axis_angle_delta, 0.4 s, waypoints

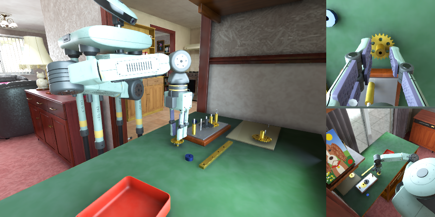R 597 -63 854, 1 0 -100, -100 0 -1, 27. Base. Camera 931 -485 1083, -67 70 -25, 72 69 -1

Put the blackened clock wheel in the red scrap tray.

position: 0.3 3.2 5.5; rotation: -0.06 0.94 0.33 0.1; gripper: 2.5
base: 0.0 0.0 0.0
